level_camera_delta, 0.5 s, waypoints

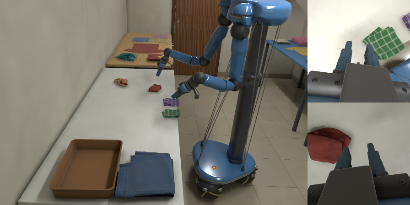R 55 833 2206, -35 93 10, 10 -7 99, 36. L 158 754 1574, -62 73 29, 62 22 76, 28. Base. Camera 950, 1 45 89, 100 -2 0

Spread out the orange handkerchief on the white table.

R471504545491523495500 L492487467509491492500 B501498501
